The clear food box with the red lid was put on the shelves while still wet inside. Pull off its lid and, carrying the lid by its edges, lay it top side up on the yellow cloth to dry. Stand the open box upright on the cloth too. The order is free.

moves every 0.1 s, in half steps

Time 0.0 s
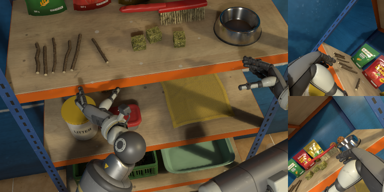C552 R564673402405513528528498596081t513490603i518589604m503590605r489590602l476588586e657702406 L468676392505514599600494496080t513510603i518411604m503411605r489410602l476412586e452722303

hold
Lt500501500i500498500
Lt500507497i500492496m500495498r500498499
Lt500514493i500488493m500490494r500492496l499496497
Lt499517489i500483489m500482488r500488493l499491493
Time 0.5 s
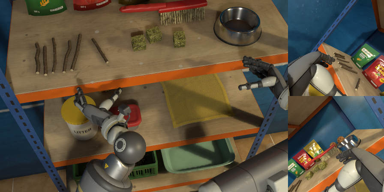C552 R564673402405513528528498596081t513490603i518589604m503590605r489590602l476588586e657702406 L468676392505514599600494496080t513519599i518405602m503404602r489405600l476411585e452722303

Lt500515488i500484488m500487490r500482487l498485486
Lt499508492m500491493r500487490
Lt501504496i500493493m500494495l499491491
Lt500501498i500497496r500496497
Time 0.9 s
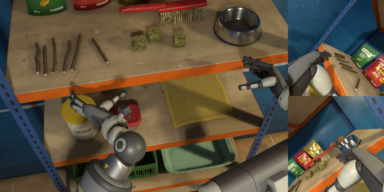C552 R564673402405513528528498596081t513490603i518589604m503590605r489590602l476588586e657702406 L468676392505514599600494496080t512530590i518391591m503391592r489390589l475399574e452722303

Lt501501499l499497497
Rt500499500i500502500 Lr500499499l499497496
Rt500493497i500508496m500505498r500502499 Ll499497496
Rt498486492i500515491m500512493r500508496l500504497
Rt500483489i500518489m500514491r500515490l499508494
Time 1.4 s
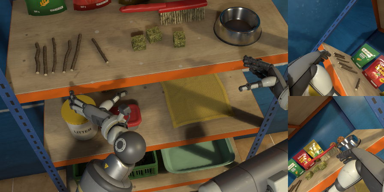C552 R564673402405513528528498596081t512483601i518594602m503594603r489592601l476588585e657702406 L468676392505514599600494496080t513531589i518390590m503389591r489389588l475397572e452722303

Rt498486489i500516488m500514490r500516489l498515487
Ri500511490m500511491l498513488
Rt499496496r500508493l498511488
Rt501498498
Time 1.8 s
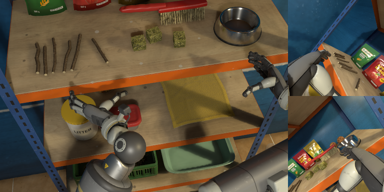C552 R564673402405513528528498596081t510470590i518609591m503609592r489608590l475602573e657702406 L468676392505514599600494496080t513531589i518390590m503389591r489389588l475396572e452722303

Rt502499499i500499501m500500501r500501500l500502498
R496510498499494496500t502503503i500495505m500496504r500496504l501498503 L499516498498504504500
R491524497496486491500t501504504m500495504 L498538497494508509500
R484538494495480484500i500493505m500494504r500494504l501496504 L494560499490514514500
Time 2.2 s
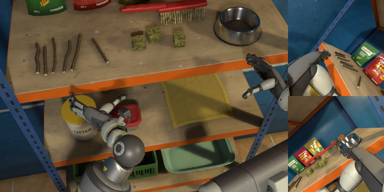C552 R563675401404516523523498597081t513471592i518607594m503607594r489607591l475603573e658704407 L468680391507516598600497493080t513531589i518390590m503389591r489389588l475396571e450729307

R481544493494474480500t500503502m500495503r500495503l501496504 L497572499488518518500
R482548490494470480500t500502502 L500576500487518520500
R482550488492468481500t500502502 L498576501485518522500
R483552485493468483500t500503502 L498574501485518522500
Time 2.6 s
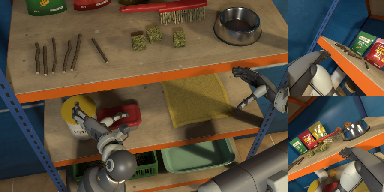C552 R559686398405531502502501600081t513475595i518602596m503602597r489602594l476599577e658711410 L467696391517527595597510479080t513531589i518390590m503389591r489389588l474396571e449756327

R483552485496466486500i500497502m500499501 L497572502487518520500
R484554487497466488500t500510505i500493504m500496502 L499568506486518519500
R482556488496464491500t500501500i500499500m501500500 L501564509484518520500
R481558489498464497500i500502499m500501500 L499560510485518522500
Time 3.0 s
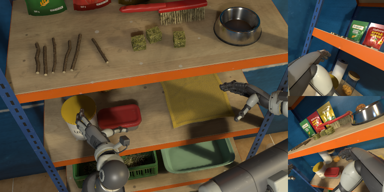C552 R556698395411539477477505597081t513481598i517597599m503600598r489602594l476599577e659722414 L467711392525540588591522465080t513531589i518390590m503389591r489389588l474396571e454774333

R479562490500464500500 L499556513487518520500
R476572497503464505500 L502550518487518520500
R471580503507466510500 L503546519487518520500
R464590511510472515500 L504544524487518520500
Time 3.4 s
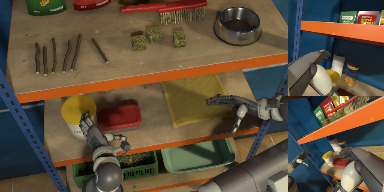C552 R550713393418537455452501588081t512478596i518601597m503602598r489602594l476599577e659741416 L468723395529552580581531450080t513531589i518390590m503389591r489389588l474396571e459784332

R461594516515480519500e497606492 L504540528485518522500
R457596521517490518500 L505534533485518522500
R454594525517496518500 L506528534487518520500
R449590528514502515500 L508528538487518520500
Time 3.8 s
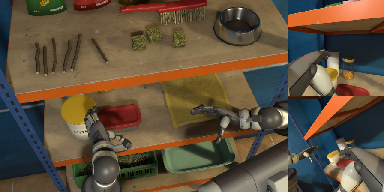C552 R541733397419532451445484582081t512477596i518601597m503602598r489602594l476599577e657764414 L469731402530565570568537437080t513531589i518390590m503389591r489389588l474396571e460786330

R447586532512508511500 L510526541487518520500
R444582535512510507500 L510526544488518522500
R440578540508512504500 L510526544488518522500
R439574545503516501500 L511528546487516520500
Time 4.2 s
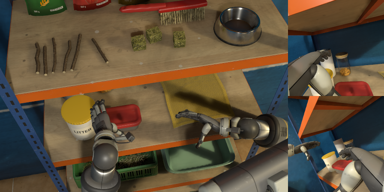C552 R529750405414530459451474584081t512477596i518601597m503602598r489602594l476599577e648781410 L471737411527576559552540424080t513531589i518390590m503389591r489389588l474396571e458782330

R439570550501518497500 L512530544487516520500
R441566556498518494500 L514534543488516522500
R441560560495518492500 L514538543488518522500
R443556566490518492500 L515542541488518522500
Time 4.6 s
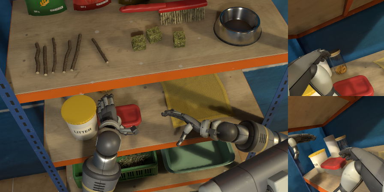C552 R516765417410533470462477589081t512477596i518601597m503602598r489602594l476599577e636790407 L474745420521585548535539415080t513531589i518390590m503389591r489389588l474396571e456777331

R445552572487520492500 L514546539488516522500
R451544575486520490500 L513550534489516519500
R457536573485520491500 L513550530489516519500
R466526568484518494500 L510544527489514517500
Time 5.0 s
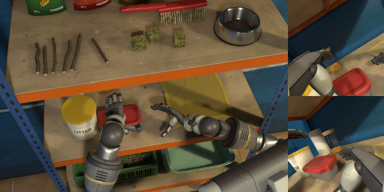C552 R506774431409536478472487595081t512477596i518601597m503602598r489602594l476599577e623791406 L476754426514591539521536409080t513531589i518390590m503389591r489389588l474395571e455775333

R472520559487516494500 L510538522493512514500
R483512540491512497500 L507526514496508508500
R492506517 L503512505498502504500
R501500504499502498500
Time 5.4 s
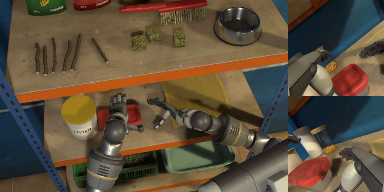C552 R500778442409537484481497598081t512477596i518601597m503602598r489602594l476599577e617790407 L477761430508594533511532406080t513531589i518390590m503389591r489389588l474395571e455775334

hold
hold
R493504500 L502508506494500499500
R481510500 L504516517483500497500
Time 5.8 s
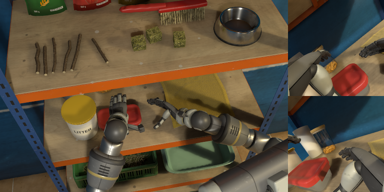C552 R500778442409538484482497598081t512477596i518601597m503602598r489602594l476599577e617790407 L478762431508594532511531406080t513531589i518390590m503389591r489389588l474395571e455775335

R469516501 L503526527475500495500
R465518501 L505534533470500494500
R460518500 L506538532468500495500
R454516499 L506540527471500495500
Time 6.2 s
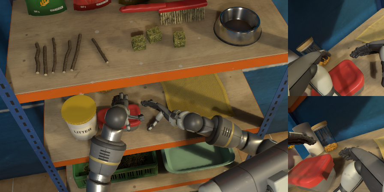C552 R493782442409538484482497598081t512477596i518601597m503602598r489602594l476599577e610790405 L479769436512599511512510401080t513531589i518390590m503389591r489389588l474395571e457774347

R452512496e460488498 L504540517478500495500
R455510494e466480503 L501536509484500498500
R462506494e472478504 L501530502490502499500
R471504495e476482504 L500522500494500499500
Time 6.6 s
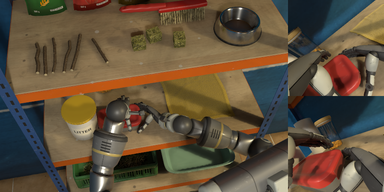C552 R483784441409538484482497598081t512477596i518601597m503602598r489602594l476599577e602787405 L479776438514599498511496401080t513531589i518390590m503389591r489389588l474395571e460774351

R481500496e484488501 L500516500497500499500
R492502498e493496500
Re498500501
R500500500
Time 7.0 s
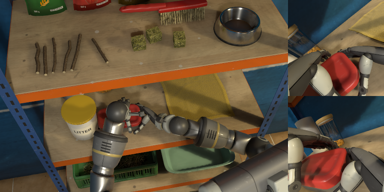C552 R481784440409538484482497598081t512477596i518601597m503602598r489602594l476599577e600785406 L479778438514599497511495401080t513531589i518390590m503389591r489389588l474395571e460775351

hold
hold
Rt501502502i500497502m500497502r500499501l500499501 Lt500498502i500502502m500502502r500502502l501502503
Rt501505504i500494504m500494504r500496503l501497503 Lt500496504i500505504m500505504r500505504l502505505
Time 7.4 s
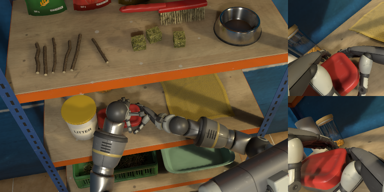C552 R481784440409538484482497598081t512477596i518601597m503602598r489602594l476599577e600785406 L479778438514599497511495401080t513531589i518390590m503390591r489389588l475396571e460775351

Lm500505504r500505504
Rt500504502i500494504m500494503r500496503l500496503 Lt500496503i500504504m500505504r500505504l501504504
Ri500493504m500494503r500496503l500496504 Li500504503m500505504r500505504
Ri500492504m500495503r500495503l500495504 Lt500498502i500504504m500505504r500505504l500502502
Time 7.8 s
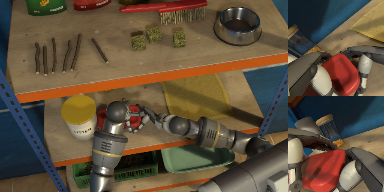C552 R481784441409538484482497598081t513483600i517594602m503594603r490598598l476594581e600785406 L479778438514599497511495401080t513526593i518396595m503396596r489396593l476401577e460775351

Rt500501501i500497502m500495503r500495503l500495504 Lt500498502i500506504m500505504r500505504l500503503
Rt500497498m500495501r500494503 Lt500497502i500505504m500505504r500505504l500503503
Rm500494501r500495502l500495503 Lt500496502i500505503m500505503r500506504l500504504
Rm500495500r500495501l500496503 Lt500496502i500501500m500506503r500507504l500504504
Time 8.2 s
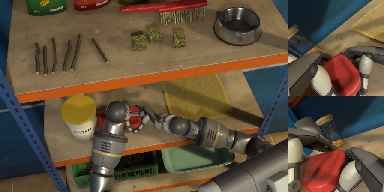C552 R481784440409538484482497598081t513480598i517590604m503587605r490590602l476588586e600785406 L479778438514599497511495401080t513522596i517401599m503403601r489403599l476405581e460775351

Rm500495500r500496501 Lt500496503m500506503r500507504l500504503
Rt499499500m500495500r500494500 Lt500496503m500505503r500502501l500504503
Rt499499500m500495500r500494500 Lt500496503m500499500l500505504
Rt499499499m500495500l500499501 Lt500496502i500499500
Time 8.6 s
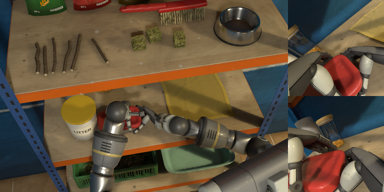C552 R481784440409538484482497598081t513478597i517590604m503581605r490583602l476586587e600785406 L479778438514599497511495401080t513518600i517401598m503405603r489406600l476409584e460775351

Rt500498498m500495500r500495500 Lt500496502l500502501
Rt500497497m500495500r500494500 Lt500496502i500499500
Rt500497497m500495500l500497502 Lt500495503
Rt500497498m500495500r500495500l500496502 Lt500493502i500505502m500504501r500502501
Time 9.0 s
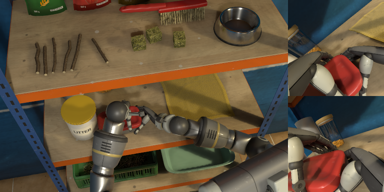C552 R481784440409538484482497598081t513474593i517590604m504576605r490577602l476583588e600785406 L479778438514599497511496401080t513516601i517400598m503404602r489406600l476410584e460775351

Rt500499499i501499500m499500500r499500500l500495502 Lt499492502
Rt500511507i500492503m500497500r500501500 Lt499490503i500507504m500506502l501502501
Rt501523511i500485504m500494500 Lr500503501
Rt501529512i500484503m500491499 Lt499490503l501502502
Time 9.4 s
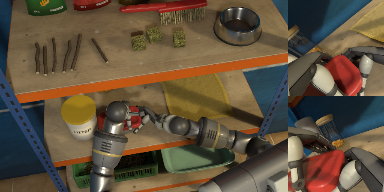C552 R481784440409538484482497598081t512482599i517582606m504576606r490577602l477579590e600785406 L479778438514599497512496401080t514514602i517402600m503406603r489407601l476411585e460775351

Ri500487502m500488498 Lt499489503i500506502
R496498501500500500500i500487501m500483497l500498501
R497498499t501527503i500482499m500477496r500496500l500494502 Lt498487503l501501501
Rt502531503i501481498m500476496r500493500l500490502 Lt498486503m501505501
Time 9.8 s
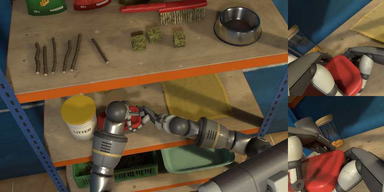C552 R481784441409538485482496598073t512488603i516575607m504574605r490577602l477577591e600786405 L479778438514599497512496401080t514514602i517404600m503406603r489408601l476410585e460775351

Rm500476496r500490500l499488501 Lt498484503i501506502
Ri501484498m500476495r500490500l499490500 Lt498484504m501506501r501503501l501503502
Ri501483498m501475494l498496500 Lt498483504i500507503
L502502499t498482504i500507503
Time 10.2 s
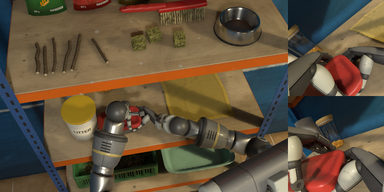C552 R481784441409538485482496598072t513489603i517574606m503573606r490568602l478566592e600786405 L479778438514599497512495401080t514513602i517404600m503406603r489408601l476411585e460775351

Rt501530502l497501500 L502498499t498479504m500506501
L500494500
L501492502t498477504i500509503m501507501r500504501
Rt499528502 L501492502t498476504
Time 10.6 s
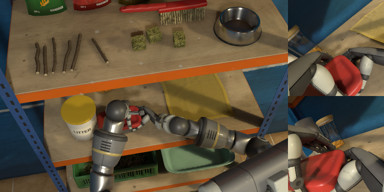C552 R481784440409538485482496598072t514489603i517574606m504573606r490568602l476566592e600785406 L479777438514599497512495401080t514513602i517404600m503406603r489408601l476411585e460774352

L500490500t498475504i500510504m501508502
L500488500t498473504
Rm499476495l501499500 L500486500
L500484500t498471503i501512504m501509501r501504501
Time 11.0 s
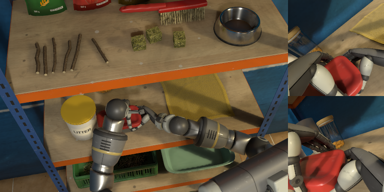C552 R481783440408537485482496598072t515489603i518574606m505573606r490567602l475566592e600785406 L479775438514599496512494401080t514512602i517404600m503406604r489408601l476411585e460774352

L500480500t497470503m501510501l501503502
Rt496527503 L503478501500500500500t497469503i501513504r501505501
L506480501t497468502i500514504m501511501
L507476500t497466502
